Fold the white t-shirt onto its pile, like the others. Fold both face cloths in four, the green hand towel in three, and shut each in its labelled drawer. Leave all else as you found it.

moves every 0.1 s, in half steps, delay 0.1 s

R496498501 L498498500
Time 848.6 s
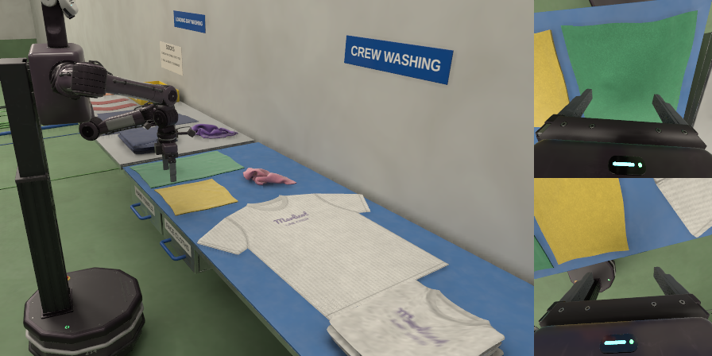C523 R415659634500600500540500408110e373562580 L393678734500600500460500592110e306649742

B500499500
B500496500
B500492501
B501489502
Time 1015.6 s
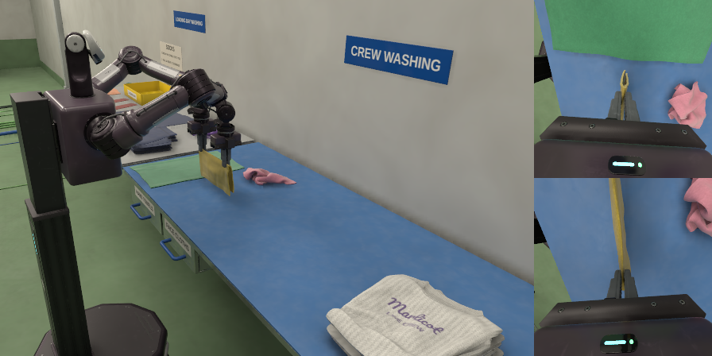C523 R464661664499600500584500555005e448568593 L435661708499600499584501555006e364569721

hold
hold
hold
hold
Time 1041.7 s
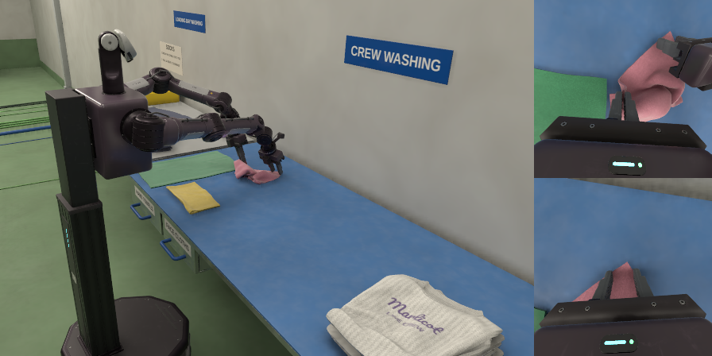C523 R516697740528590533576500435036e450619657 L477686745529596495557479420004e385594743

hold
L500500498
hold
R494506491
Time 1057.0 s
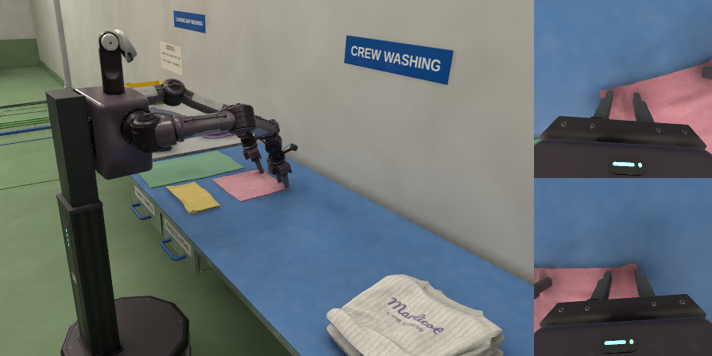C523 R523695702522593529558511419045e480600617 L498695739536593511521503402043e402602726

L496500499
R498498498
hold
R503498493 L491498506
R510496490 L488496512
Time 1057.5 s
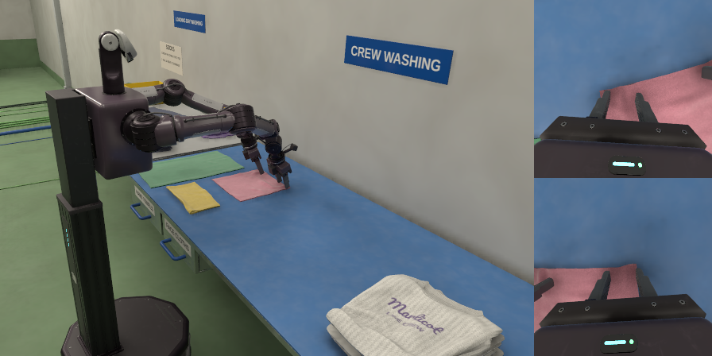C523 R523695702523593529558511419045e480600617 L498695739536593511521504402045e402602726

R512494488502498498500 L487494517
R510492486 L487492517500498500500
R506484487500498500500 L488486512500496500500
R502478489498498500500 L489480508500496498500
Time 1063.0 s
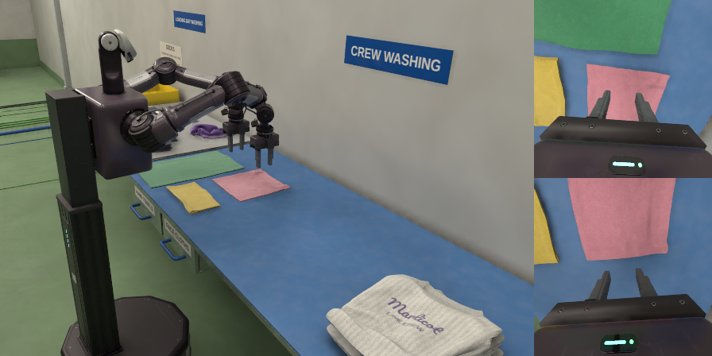C523 R501666680500600500582500557045e473573613 L470666726500600500582500557045e396580727

hold
R496498499
hold
hold
hold
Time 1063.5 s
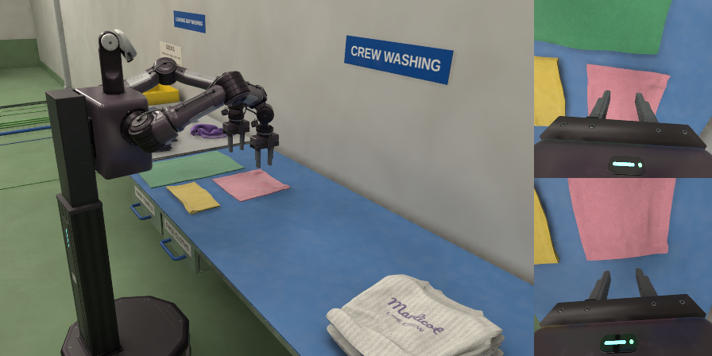C523 R501666680500600500583500557045e473573613 L470666726500600500582500557045e396581727

hold
R497512505 L498512502
R496526511e508528521 L503526506
R497540517500502500500e511542527 L508540509500502498500
R499548518e509542529 L510548510
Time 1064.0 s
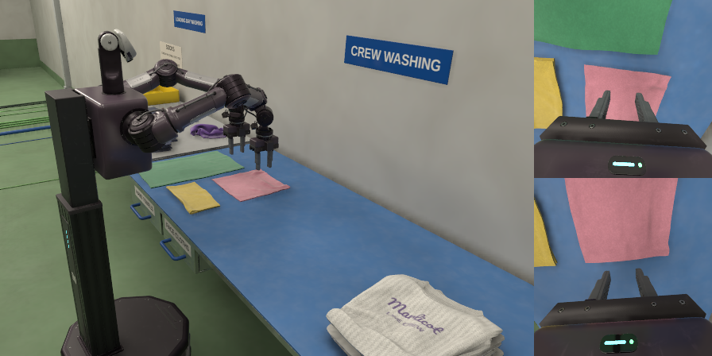C523 R501670682500600500583500556045e474575614 L471670727500600500583500556045e397583727

R497552515500504498500 L508552509502504500500
R496552511 L505552507
R497552505500502500500e507544519 L503554504
R498554500e509548515 L500554502500502498500
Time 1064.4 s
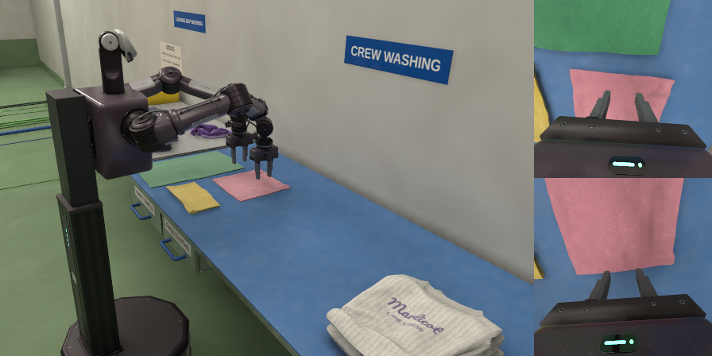C523 R501682685500600500584500555045e476583619 L473682729500600500584500554045e400590726

R498554500e506544513 L500554502
R496552501 L498552502
R496540501 L496540499
R498528498 L496526499
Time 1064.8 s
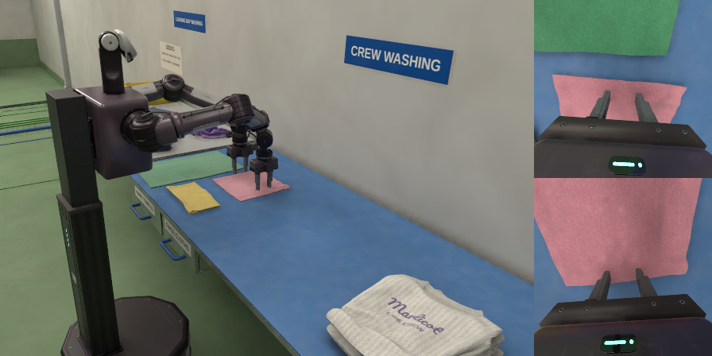C523 R501694686500600499584501554045e478592621 L474694729500600500584500554045e402597725

R498512498 L496512499
hold
hold
hold
L496500501
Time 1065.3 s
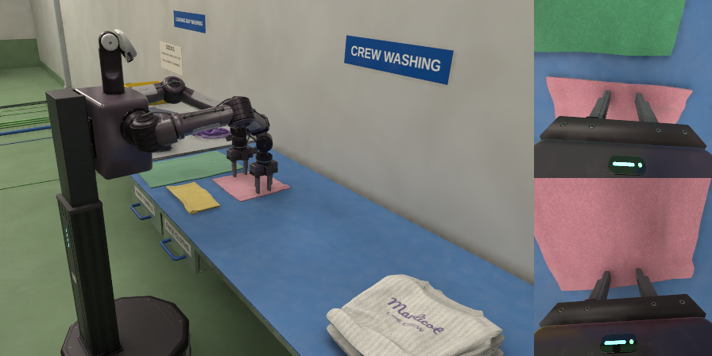C523 R501697686500600500584500554045e478595622 L474697729501600500584499554045e402600725

R498502498 L496502501
R498506498 L496504499
R498506498 L496504499
R496506499 L496506499
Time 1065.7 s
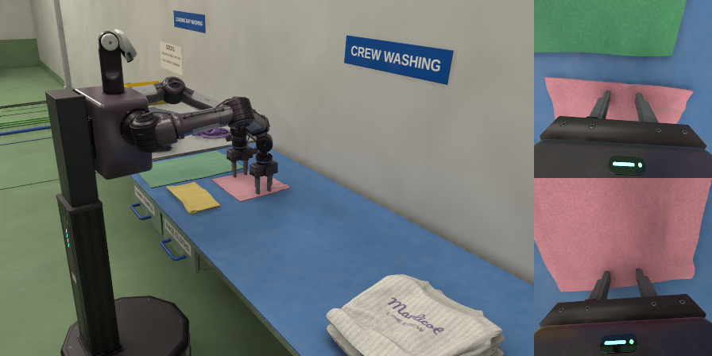C523 R501698686500600500584500554045e478595622 L474697729501600500584499554045e402600725

R496508499
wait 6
R498506498
hold
hold
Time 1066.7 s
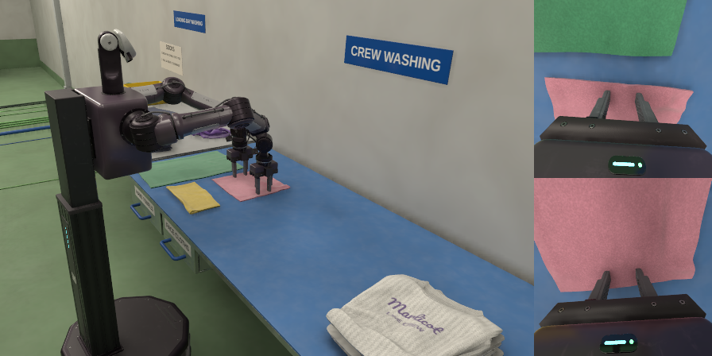C523 R501698686500600500584500554045e478595622 L474698729501600501584499554045e403600725

R496506499500500500490 L496506499500500500490
R496506499500500500490 L496506499500500500490
R498506498500500500490 L496504499500500500490
hold
R496506499500500500490 L498506500500500500490
R496508499500500500490 L498506500500500500490
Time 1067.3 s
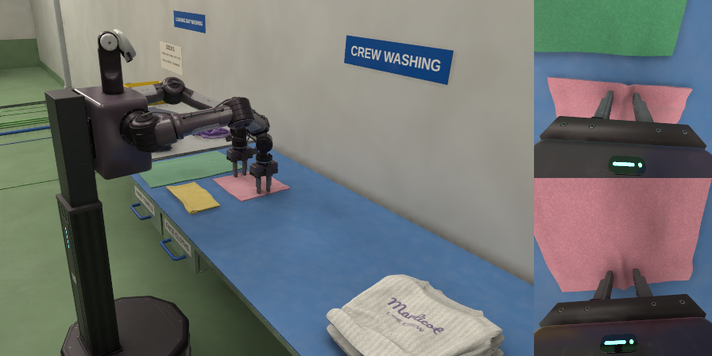C523 R501698686500600500584500554033e478595622 L474698729501600500584499554035e403600724

R496506499500500500490 L496504501500500500490
R498506498498500500490 L496504501500500500490
R498506498498500500490
R498508498500500500492 L496506499500500500490
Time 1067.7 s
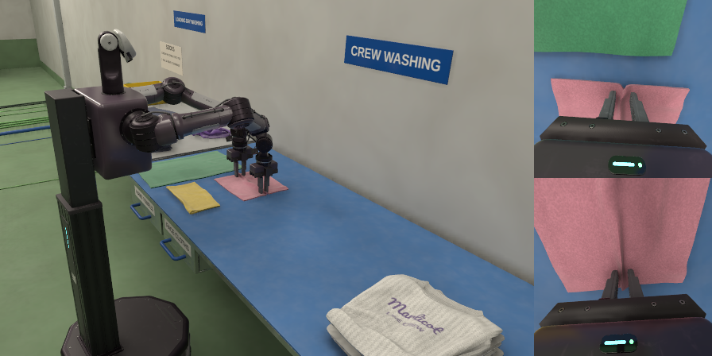C523 R501698686500600500584500554014e478595622 L474698729501600500584499554025e403600725

R497508496500500500493 L496504499500500500490
R497506496 L496504499500500500492
L496506501498500500492
L496506501498500500492
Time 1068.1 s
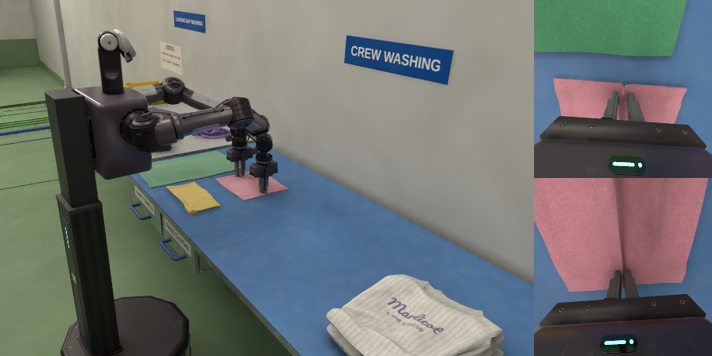C523 R501698686500600500584500554006e478595622 L474698729501600501584499554016e403600725

hold
hold
R498508498
hold
L496506499
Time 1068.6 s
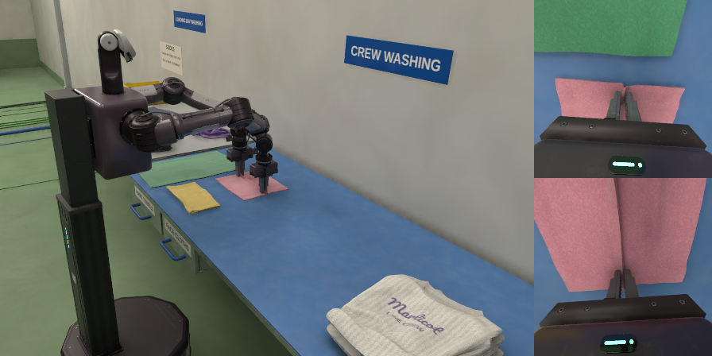C523 R501698686500600500584500554006e478596622 L474698729501600500584499554008e403601725

hold
R498506498
hold
hold
hold
R498508498
hold
hold
R498506498
hold
hold
R498508498
hold
hold
R498506498
L496508499
R498508498
L496506499
hold
hold
hold
hold
R498506498
hold
hold
hold
R498508498
hold
L496506499
hold
hold
hold
R498506498
hold
hold
hold
R498508498
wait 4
R498506498
hold
hold
R497496496 L494496499500500502500
R497482496 L494482499
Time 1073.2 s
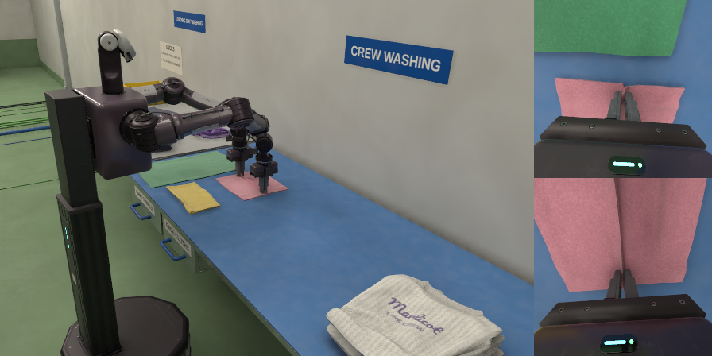C523 R501697686500600500584500554005e478595622 L474697729500600500584500554007e403600725

R498466498 L494466499
R496452499 L494454499
R495448497 L492448499
R498450498502500498500 L494450499502500500500
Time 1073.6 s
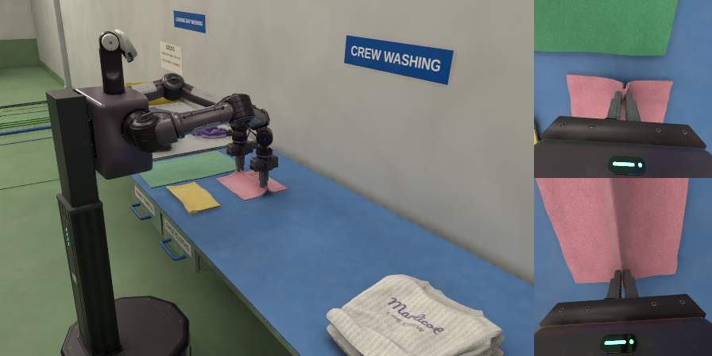C523 R501690686500600500584500554005e478592620 L474690729500600500584500554007e402596726

R498452500501500496500 L496452501502500498500
R500450500503500495500 L498452500503500495500
R500450502503500495500 L496450503503498495500
R500450502503498495500 L496450503503498495500
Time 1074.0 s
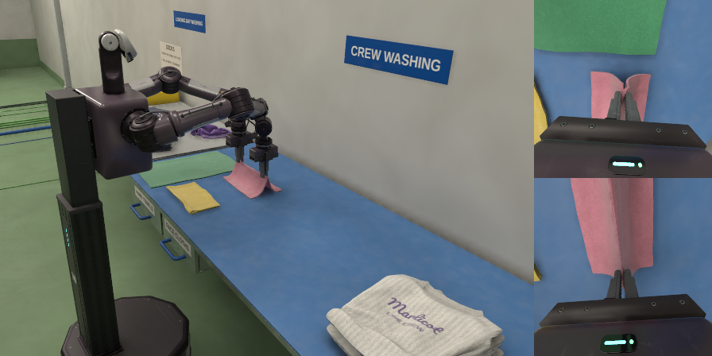C523 R501679686503600502584496554005e477586617 L474679729503600502584497554007e399590727

R500450502503498495500e492474499 L496450503503500495500
R501452504503500495500 L498452500503500495500
R501452508503500493500 L501452506505498493500
R504456509505500491500 L502456510505498493500
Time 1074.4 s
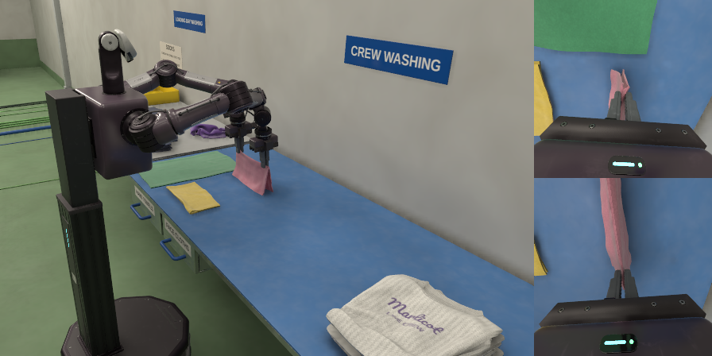C523 R502668687507600505583492554005e476580614 L474668730507600505583492554007e396583728

R506464509505500493500 L504466509505500493500
R505476507503500495500 L503476508
R503488504 L501488504502500498500
hold
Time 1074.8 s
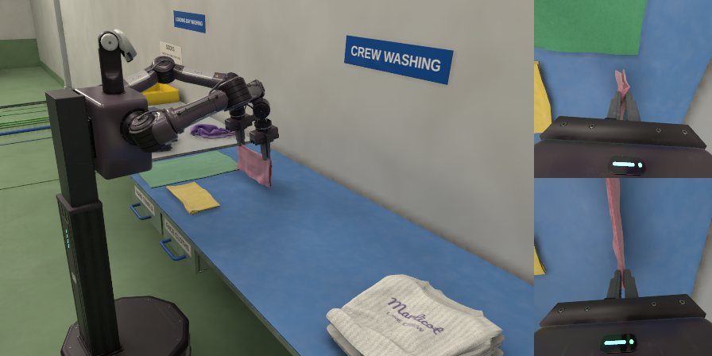C523 R504661689511599508583486554005e475577613 L475661732511599508583487554007e394579729

hold
hold
hold
hold
